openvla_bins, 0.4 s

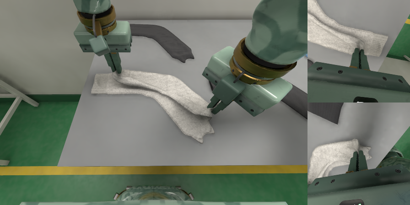R 143 10 293, -2 50 86, 60 70 -39, 4. L -109 -100 368, 0 50 87, -100 -1 1, 3. Base. Head 0 60. Camera 471, 0 -50 -87

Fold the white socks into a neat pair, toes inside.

115 139 137 128 128 128 4 113 145 133 128 128 128 0 128 128 128 128 128
